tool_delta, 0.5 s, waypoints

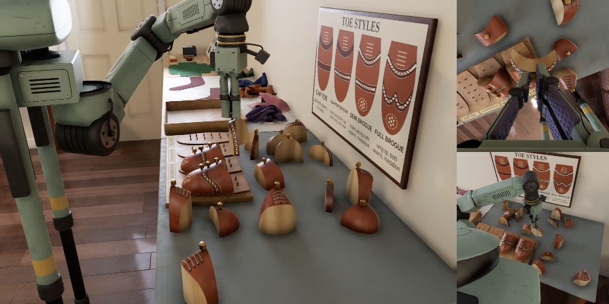R 6 261 878, 0 100 0, -30 0 -96, 9. Base. Camera 1312, -1 39 92, 100 1 0

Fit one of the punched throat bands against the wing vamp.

R465450565501500449492 B500500500
